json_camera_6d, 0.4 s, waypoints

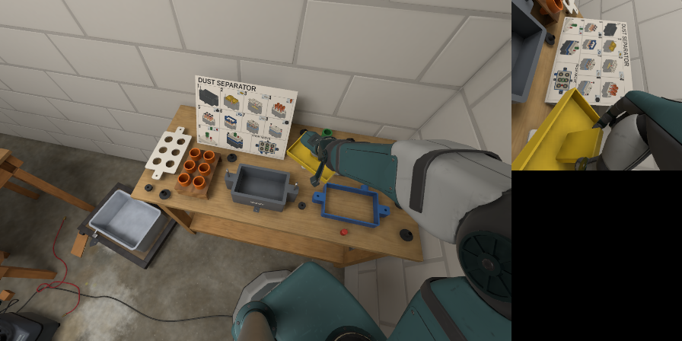R 203 -70 712, 42 16 89, -58 -71 40, 26, tips 15 17 124, 15 73 125, 7 44 66. Base. Head 54 61. Camera 823, 0 -49 -87
{"arm": {"position": [0.203, -0.070, 0.712], "rotation": [-0.702, 0.682, 0.205, -0.575, -0.713, 0.400], "gripper": 0.026, "thumb": [0.015, 0.017, 0.124], "index": [0.015, 0.073, 0.125], "middle": [0.007, 0.044, 0.066]}, "base": [0.000, 0.000, 0.000], "head": [0.947, 1.057]}

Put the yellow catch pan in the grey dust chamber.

{"arm": {"position": [0.141, -0.060, 0.695], "rotation": [-0.491, 0.822, 0.288, -0.759, -0.566, 0.322], "gripper": 0.011, "thumb": [0.015, 0.023, 0.123], "index": [0.016, 0.067, 0.124], "middle": [0.006, 0.044, 0.067]}, "base": [0.000, 0.000, 0.001], "head": [0.946, 1.057]}
